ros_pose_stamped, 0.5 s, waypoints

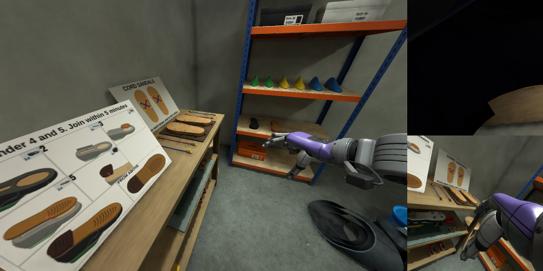R 489 -271 140, 38 22 -90, 87 26 43, 90, tips 15 -6 124, 24 100 126, 6 99 125, -10 40 66. L 403 575 111, 6 41 -91, 14 90 41, 10, tips 16 -33 124, 24 -57 125, 7 -57 125, -10 -44 55. Base. Camera 205 -11 416, 85 -10 -52, -12 -99 0
right_pose: {position: {x: 0.4889, y: -0.2708, z: 0.1397}, orientation: {x: 0.572, y: 0.789, z: 0.204, w: 0.092}}
right_gripper: {position: 0.0903}
right_thumb: {thumb_x: 0.0148, thumb_y: -0.0060, thumb_z: 0.1242}
right_index: {index_x: 0.0236, index_y: 0.0995, index_z: 0.1256}
right_middle: {middle_x: 0.0064, middle_y: 0.0991, middle_z: 0.1249}
right_ring: {ring_x: -0.0102, ring_y: 0.0405, ring_z: 0.0660}
left_pose: {position: {x: 0.4028, y: 0.5755, z: 0.1108}, orientation: {x: 0.074, y: 0.975, z: 0.211, w: 0.014}}
left_gripper: {position: 0.0097}
left_thumb: {thumb_x: 0.0157, thumb_y: -0.0325, thumb_z: 0.1243}
left_index: {index_x: 0.0240, index_y: -0.0570, index_z: 0.1247}
left_middle: {middle_x: 0.0069, middle_y: -0.0574, middle_z: 0.1247}
left_ring: {ring_x: -0.0102, ring_y: -0.0436, ring_z: 0.0552}
base: {forward: 0.0000, left: 0.0000, turn_left: 0.000}

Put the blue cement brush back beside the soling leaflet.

right_pose: {position: {x: 0.4894, y: -0.2709, z: 0.1393}, orientation: {x: 0.572, y: 0.789, z: 0.204, w: 0.092}}
right_gripper: {position: 0.0900}
right_thumb: {thumb_x: 0.0150, thumb_y: -0.0059, thumb_z: 0.1242}
right_index: {index_x: 0.0236, index_y: 0.1000, index_z: 0.1248}
right_middle: {middle_x: 0.0064, middle_y: 0.0989, middle_z: 0.1249}
right_ring: {ring_x: -0.0101, ring_y: 0.0406, ring_z: 0.0654}
left_pose: {position: {x: 0.4669, y: 0.4654, z: 0.0605}, orientation: {x: 0.072, y: 0.997, z: 0.027, w: 0.000}}
left_gripper: {position: 0.0000}
left_thumb: {thumb_x: 0.0188, thumb_y: -0.0516, thumb_z: 0.1180}
left_index: {index_x: 0.0218, index_y: -0.0462, index_z: 0.1209}
left_middle: {middle_x: 0.0060, middle_y: -0.0496, middle_z: 0.1211}
left_ring: {ring_x: -0.0101, ring_y: -0.0436, ring_z: 0.0553}
base: {forward: -0.0001, left: -0.0001, turn_left: 0.000}
